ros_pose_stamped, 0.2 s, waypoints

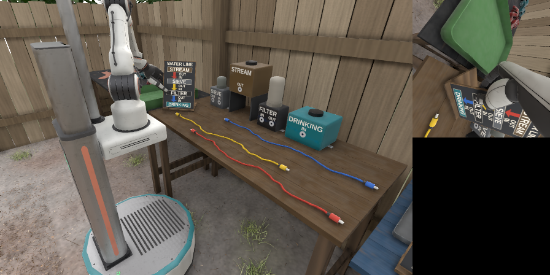R 462 382 133, 49 -57 -66, 48 81 -34, 0, tips 22 61 175, 27 83 178, 6 81 177, -17 79 172, -39 79 154. Base. Camera -260 -960 579, 55 69 -48, 78 -63 -1
pose: {position: {x: 0.4621, y: 0.3818, z: 0.1326}, orientation: {x: 0.179, y: 0.895, z: -0.253, w: 0.322}}
gripper: {position: 0.0000}
thumb: {thumb_x: 0.0217, thumb_y: 0.0614, thumb_z: 0.1753}
index: {index_x: 0.0269, index_y: 0.0826, index_z: 0.1781}
middle: {middle_x: 0.0064, middle_y: 0.0809, middle_z: 0.1771}
ring: {ring_x: -0.0172, ring_y: 0.0789, ring_z: 0.1715}
little: {little_x: -0.0391, little_y: 0.0785, little_z: 0.1543}
base: {forward: 0.0000, left: 0.0000, turn_left: 0.000}

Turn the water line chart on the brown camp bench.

pose: {position: {x: 0.4557, y: 0.3818, z: 0.1334}, orientation: {x: 0.163, y: 0.898, z: -0.248, w: 0.326}}
thumb: {thumb_x: 0.0227, thumb_y: 0.0964, thumb_z: 0.1583}
index: {index_x: 0.0279, index_y: 0.0540, index_z: 0.1662}
middle: {middle_x: 0.0067, middle_y: 0.0725, middle_z: 0.1732}
ring: {ring_x: -0.0168, ring_y: 0.0761, ring_z: 0.1704}
little: {little_x: -0.0389, little_y: 0.0781, little_z: 0.1541}
base: {forward: 0.0000, left: -0.0001, turn_left: 0.000}
